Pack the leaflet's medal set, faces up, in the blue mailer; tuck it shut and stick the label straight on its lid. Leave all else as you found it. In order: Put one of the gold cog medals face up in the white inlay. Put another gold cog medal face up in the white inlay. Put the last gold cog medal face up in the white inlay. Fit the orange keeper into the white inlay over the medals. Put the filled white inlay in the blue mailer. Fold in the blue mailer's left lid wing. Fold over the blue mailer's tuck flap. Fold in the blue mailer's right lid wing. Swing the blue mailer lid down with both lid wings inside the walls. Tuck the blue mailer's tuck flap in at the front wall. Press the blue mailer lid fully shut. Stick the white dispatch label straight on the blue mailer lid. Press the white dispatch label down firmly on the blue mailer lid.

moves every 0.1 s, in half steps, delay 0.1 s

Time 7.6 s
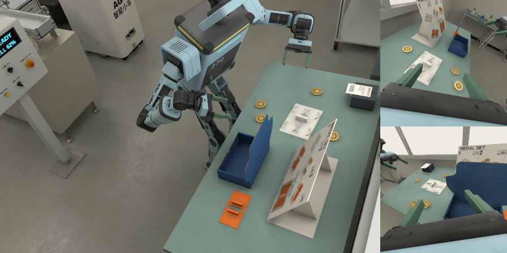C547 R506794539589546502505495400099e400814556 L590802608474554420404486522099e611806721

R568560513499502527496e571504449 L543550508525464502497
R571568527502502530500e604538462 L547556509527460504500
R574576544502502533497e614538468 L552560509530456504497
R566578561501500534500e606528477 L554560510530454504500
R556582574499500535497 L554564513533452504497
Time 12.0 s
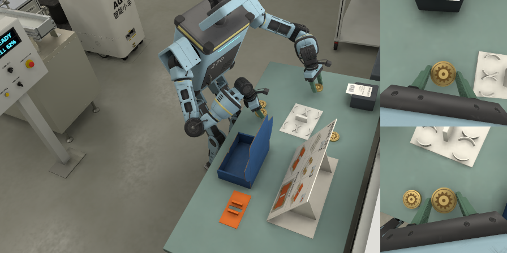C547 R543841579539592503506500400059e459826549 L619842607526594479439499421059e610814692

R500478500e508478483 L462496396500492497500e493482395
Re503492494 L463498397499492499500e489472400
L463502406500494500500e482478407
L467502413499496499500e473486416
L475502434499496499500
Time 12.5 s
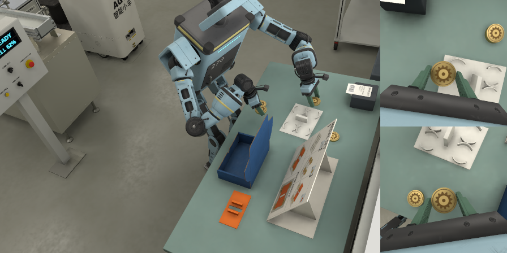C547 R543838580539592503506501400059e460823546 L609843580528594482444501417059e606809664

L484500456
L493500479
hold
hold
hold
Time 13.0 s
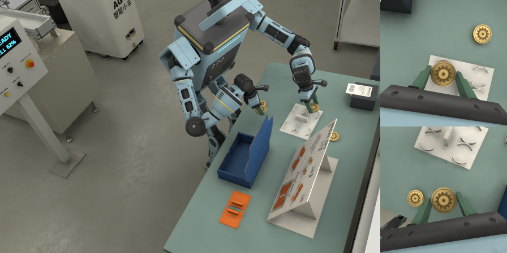C547 R543838580539592503506501400059e460823546 L607843574529594481445500417059e603808659

L501516499500498500500
L503534497
L501540499
L500532500499500501500
R500498500 L499524501
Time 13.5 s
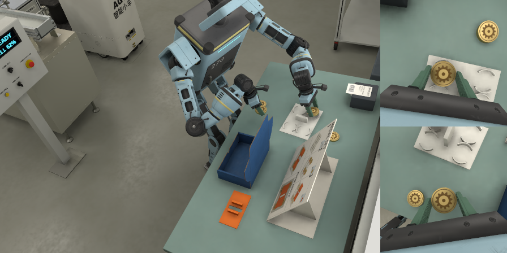C547 R543838579539592503506501400059e460823546 L608851574528594482445500416059e602811659

L500516503
L500512500
L500510500
L497506500
L500502500500500500512
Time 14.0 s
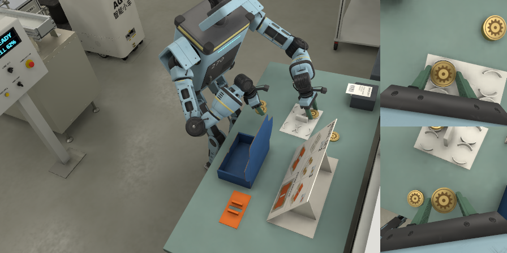C547 R543838579539592503506501400059e460823546 L608854574528594481445500416059e601812660

L500502500
hold
hold
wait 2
L500480500
L499456501
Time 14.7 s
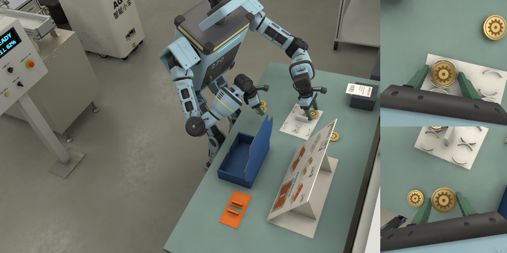C547 R543838579539592503506501400059e460823546 L607853574528594481445500416071e601812660

L490430510500504500500
R501498499500502500500 L476424524500512500503e529460514
R515500490499510499500 L453446546500526500500e535472536
R534504480499518499500 L429478565500540500503e528498555
R553506468500528500500 L413498569503548500500
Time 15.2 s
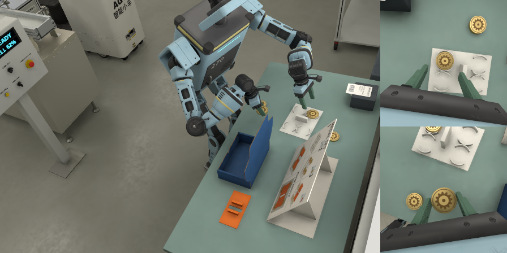C547 R546839577539592500499500400059e462824547 L597838584524594476431500428077e608806667

R570504454500538500500e552486506 L405500561503550500500
R578508445497544500500e561478503 L395506551501548501500
R583508444497548500500e562468499 L390506538501546501505
R580508446499546499500e562470505 L387506533501548501500
R569504452499540499500e557478513 L386506529501546501500
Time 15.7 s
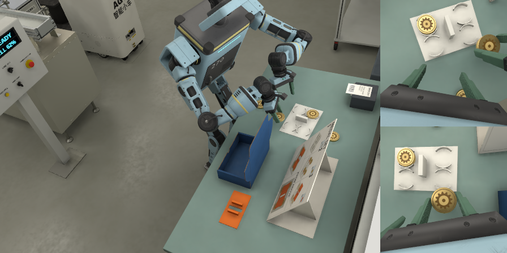C547 R568841563535592484460500409059e479817548 L569839597512594468406501466082e608810672

R550504465499530499500e543478508 L392506529501544501500
R535500475499520499500e527472498 L401504527501540501503
R517500488499510499500e513482496 L425504520501530501500
R504498496e503494497 L449502512501520501500
Re499500499 L475502506500510500500
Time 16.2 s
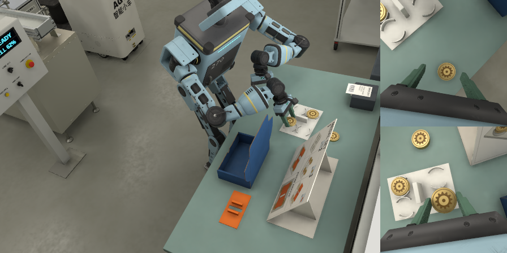C547 R576842558532592478445499416059e486813549 L546840604501595468400500498085e603813665

hold
hold
hold
R503516511 L497516500501500501497
R506532520501498499500 L496532499501500501494
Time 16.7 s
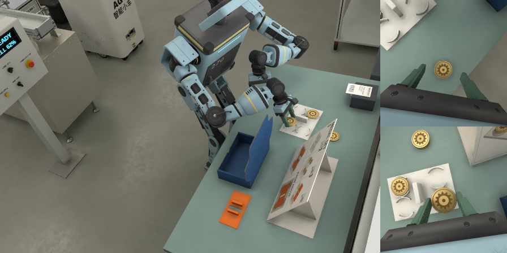C547 R576843558532592478445499416059e486813550 L545842604500595467400500499082e603814665

R504536515 L494542500
R502532507 L494542500
R500528503 L497538500
R500518500 L497530500
R500512500 L500526500
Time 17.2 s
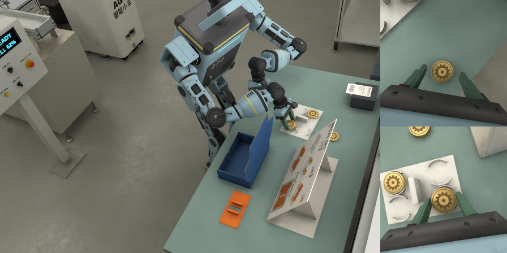C547 R577852561533592479446500416059e485817552 L543852603500595468400500499079e601819668

R497512500 L500524500
hold
R500500500
L500500500
R500500500500500500512 L500500500501500501460
L500500500501500501460
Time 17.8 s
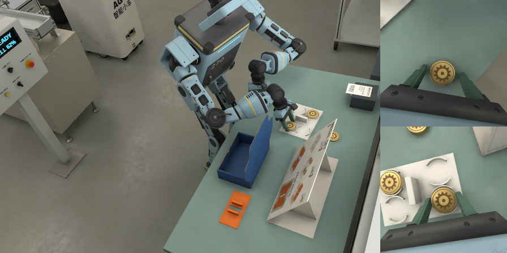C547 R577854561533592479446501416059e485818552 L543855604500595468400500499079e601820669

L500500500500500500460
L500500500500500500460
L499500501500500500490
L500500500500500500490
L500500500500500500490
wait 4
R500482500 L500478500
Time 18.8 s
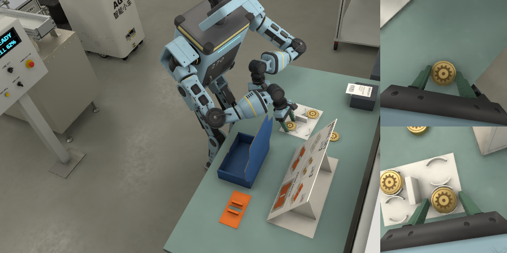C547 R577854561533592479446501416071e485818552 L543855604500595468400499499059e601820669

R500458500 L503456500500498500500
R493434499 L514436494500494500500
R477426500 L530430490500486500500e517462483
R445436497e468472464 L556434479500468500500e529442487
R414460494e437476453 L582450473500452500500e537430494
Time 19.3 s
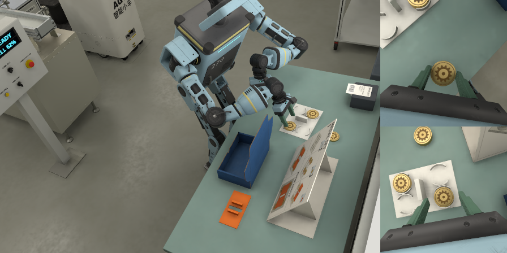C547 R573839561534592479446501416071e482812546 L548841602502595468400499491059e605811665

R398480493e422490457 L594468469500444500500e533440504
R397486495 L598480467499442499500e521464507
R402490494 L603498469500444497500e509486508
R414490494 L600514469500444497500e503498506
R435494495 L594526472499446499500
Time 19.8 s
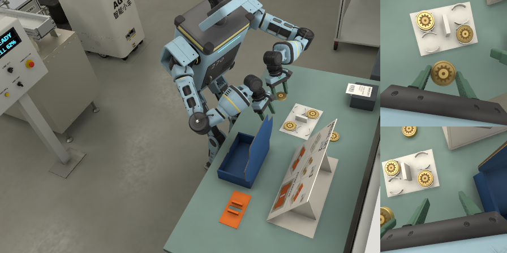C547 R546833559534592479446500416071e460810538 L575836593519595474419500441059e610802667

R455498498 L586534475500450500500
R479498499 L566528481499462499500
R493500499 L542518488500476497500
L521508493500488497500
L506502497500496500500
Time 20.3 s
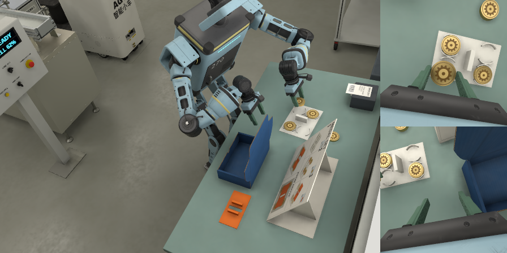C547 R538832558533592479446500416071e455810537 L593843587527595483446500416059e609804666

hold
hold
L494514489
L491530480499502499500
L491538486
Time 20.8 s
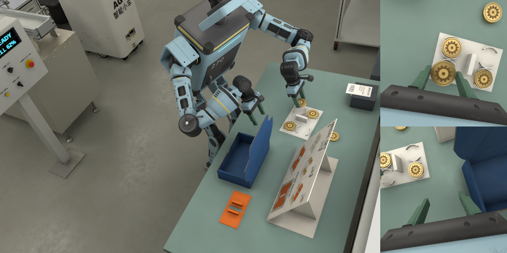C547 R538832558533592479446500416071e455810537 L593845585527595483446500416059e608805664

L494534494
L499524499
L500518500
L500514500
L500512500
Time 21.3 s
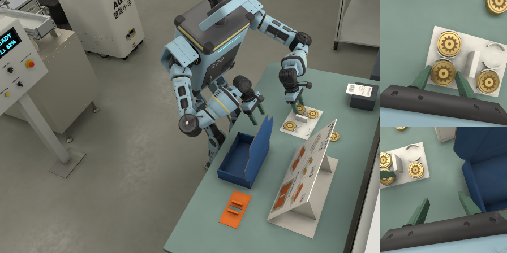C547 R538832558533592479446500416071e455810537 L592853584528594482446500416059e606808665

hold
L499502501500500500512
hold
hold
hold
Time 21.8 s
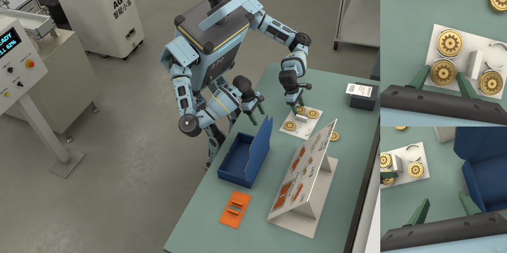C547 R538832558533592479446500416071e455810537 L592854584527594482446500416071e606809665

hold
hold
L501478499
L501456499
L501434499
L500426500501500501500
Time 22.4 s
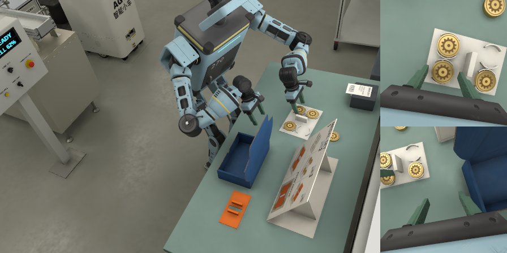C547 R538832558533592479446500416071e455810537 L592846584528594482446500416071e607805664

L501434499
L500454500e511466491
L500476500e508472494
hold
hold
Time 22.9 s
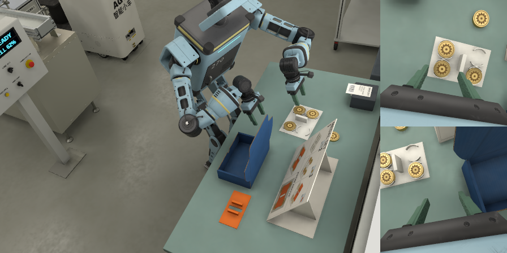C547 R538832558533592479446500416071e455810537 L592835584527595482446500416071e609798662

hold
hold
hold
B501496500
B504488500
B507480499
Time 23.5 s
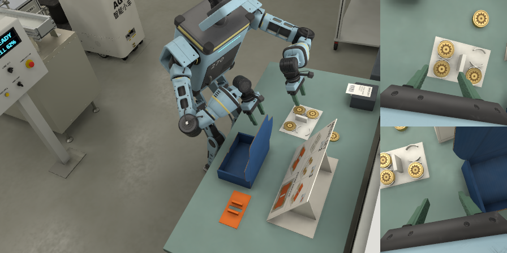C547 R537832557533592479446500416071e454810535 L592835582527595482446500416071e608798660

B509475499
B510471499
L500500500 B510470499
B510471499
B509474499
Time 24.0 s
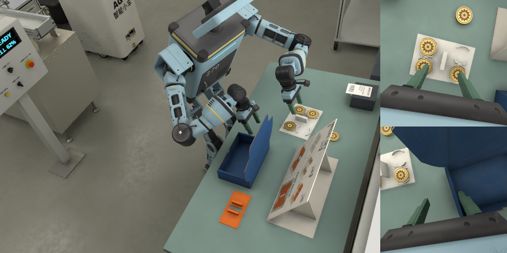C547 R529832541533592479446500416071e446810521 L583835567527595482445500416071e601798645

B507479500
B505486500
hold
hold
hold
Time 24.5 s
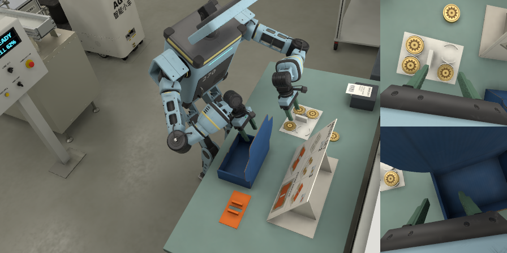C547 R525832535533592479446500416071e442810514 L580835560527595482445500416071e597798638

hold
hold
hold
hold
hold
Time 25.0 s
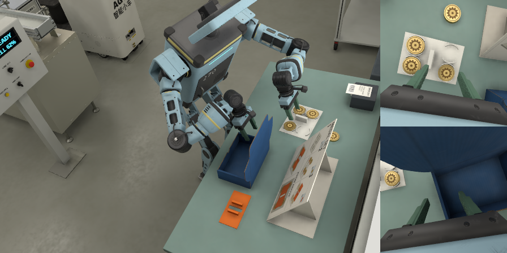C547 R526832535533592479446500416071e442810515 L580835561527595482445500416071e598798639

R483502486 L520502488499502499500
R461504471500498500503 L545506474499506499505
R440504453 L570508459499510499500
R424506441500498500500 L587510447497512497506
R418506430 L596512440497514494500
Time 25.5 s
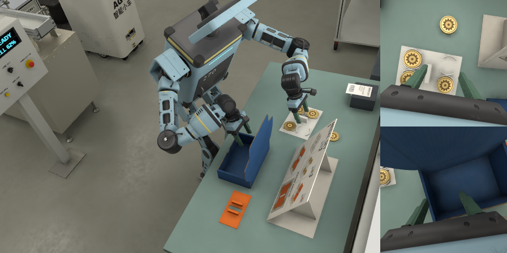C547 R513833526533592479447500415074e425806513 L594837552527594479440500420080e598796637

R420506418500498500503 L601512438497514494504
R430506408500496500500 L598512441496514496500
R441506399 L591510446496514496500
R458506393500498500500 L570508459496510496500
R474506389500496500504 L546504472497506497500
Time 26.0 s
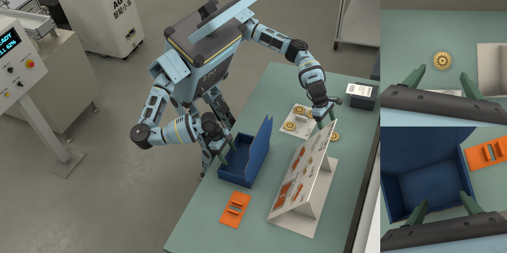C547 R496835500534592480449500414077e401795516 L619840537527592474431500428084e593792627

R488506386 L522502485
R498504384500498500500
R502504385 L501500499
R505504385497498500503
R505504391497498500500
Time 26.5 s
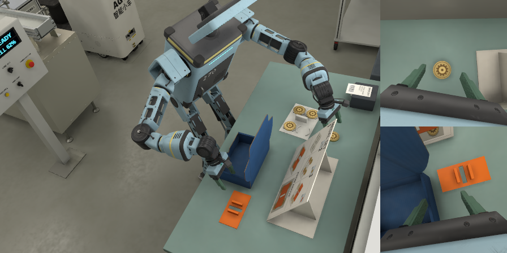C547 R495837468534592481452500413084e408796514 L622840535528592473430500429084e591791625

R504504404500498500500
R503502425
R503502450497498500500
R502502477
hold
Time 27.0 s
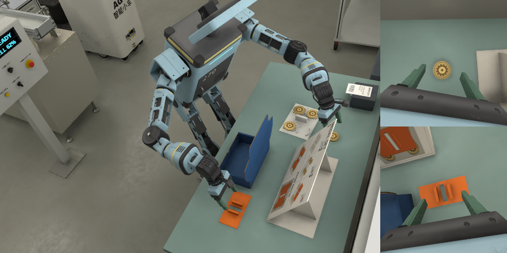C547 R496838450535592482453500411084e418797511 L622840535528592473430500429084e591791625

hold
hold
R507516498500500500497 L501516499
R516532498500498500493 L503534497500502500495
R520542500 L503546497
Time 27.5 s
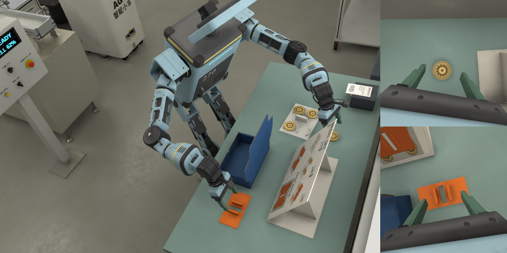C547 R497841450535592482454500411077e420798511 L622843535528592473429500429079e591793625

R518544501500498503500 L503544497
R513540501 L501538499
R506530500 L500532500
R501524499 L500526500
R500524500 L500522500
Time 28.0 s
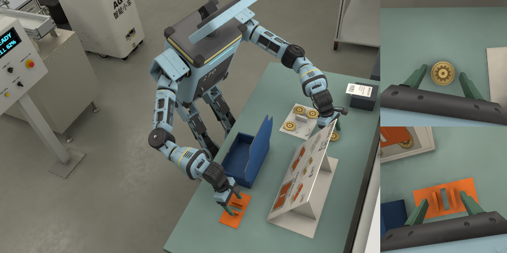C547 R500851450534592482455500411077e423802512 L623853534528592473429500429079e588797624

hold
R500504500 L500504500
hold
hold
R500500500500500500460 L499502501500500500460
R500500500500500500460 L499502501500500500460
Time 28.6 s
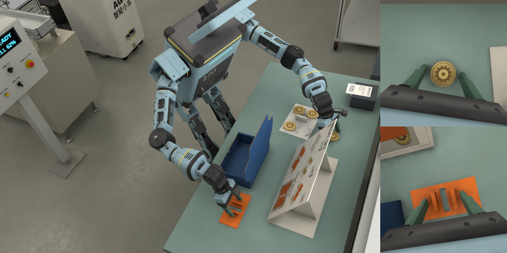C547 R500853450534592482455500411077e424803512 L623855534527592472429500429078e588797624

R500498500500500500460 L501502501500500500460
R500498500500500500460 L503502503500500500460
R500500500500500500490 L501502501501500499490
R500500500500500500490 L501502501501500499490
R500500500500500500490 L503502500500500500490
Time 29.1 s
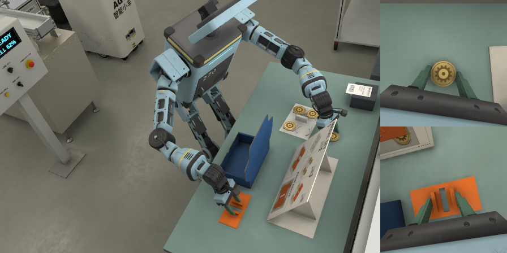C547 R500853450534592482455500411055e423803512 L622855534528592472429500429059e588797624

hold
hold
L500502500
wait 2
R499482499 L500480500
R493466499 L496456502
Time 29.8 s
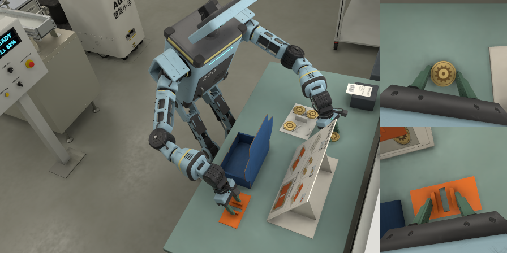C547 R500853450534592483455500411055e423802512 L622855534527592472429500429059e588797624

R475458501 L480436506499496499500
R455458504 L458436518500492500500
R445458503 L428458528500486500500
R448462502 L406484540500480500500
R465464502 L400502543503480500500
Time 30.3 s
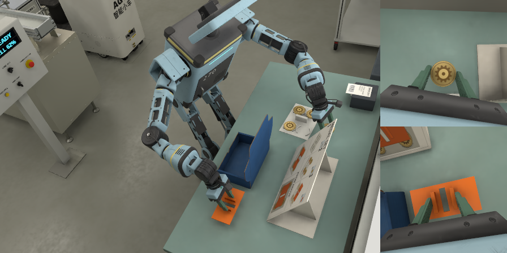C547 R490842450534592482455499411055e412797512 L611842539530592474435500424059e594796631

R483468500 L407502539501482501500
R494482500 L427504530501486501500
L452502521500490500500
L475500509
L492500503
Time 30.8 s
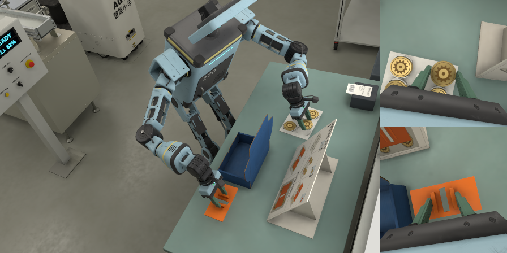C547 R486836451534592482455500411055e411795512 L591843548533592479446500416059e594799633

hold
hold
L494516500
L489532500
L492538500500502500500
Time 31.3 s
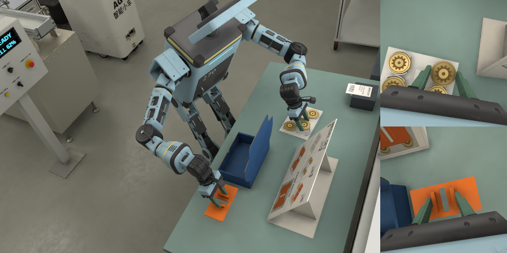C547 R486836451534592482455500411055e411795512 L590846548533592479446500416059e593801633

L497532500
L499524501
L500516500
L500512500
L500510500
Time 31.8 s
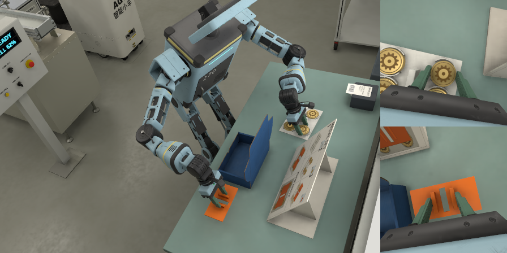C547 R486836451534592482455500411055e411795512 L590852548533592479445500416059e592804634

L499510501
L499510501500500500512
hold
hold
hold
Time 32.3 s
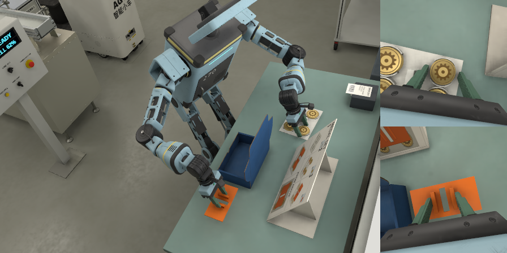C547 R486836451534592482455500411055e411795512 L589854548532592478445500416071e592805634

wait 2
R508490521 L501478499
R519482546 L503454500
R531470574 L510430510
R540464594501502499500 L522424524
R546460602e492488500 L546440544
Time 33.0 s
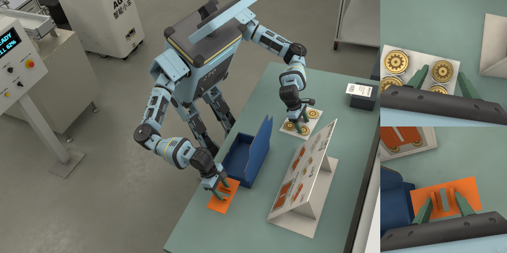C547 R491831463534592482454499411055e407794513 L591843550533592478445500416071e596799636

R546458608 L568466565
R548456609 L581484575
R548458609503502500500 L581490578
R548458609 L581490578
R548458609 L579490576
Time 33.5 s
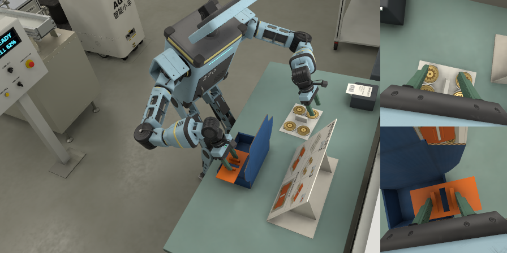C547 R504820492534592482453500412055e413793511 L611835568533592478445500416071e605795658

R548458609500500500500 L575492572
R549458611500502500500 L568492565
R549458608e587478484 L551494548
R548456609e584442481 L535496533
R546456608503502500500e583420486 L516498515
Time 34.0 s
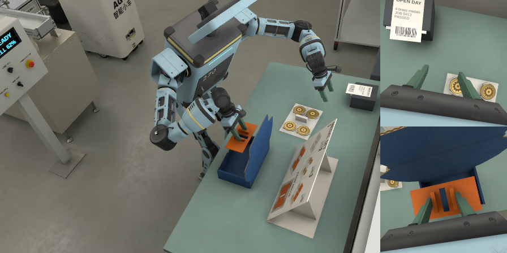C547 R516808522534592480452499413055e434788507 L628833585533592478445500417071e608793673

R546456608e593416495
R546456608e595408505 L500500500
R546456608501502499500e601410519
R546452608e601408533
R546456608e600412546
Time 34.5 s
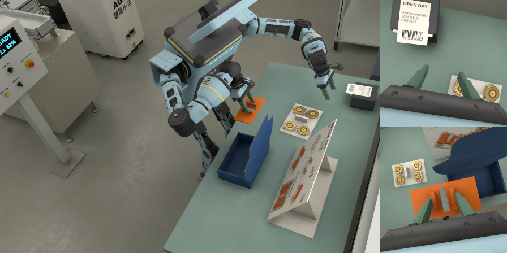C547 R529796552534592480450500413055e461764510 L630832586533592478445500416071e608792674

R546456608e593412556 Le501492499
R548456609501502499500e591420567 L500500500e501492501
R548454609e591436579
R547460607e585456582 L499502501501500501500
R557472602500502500500e580464587
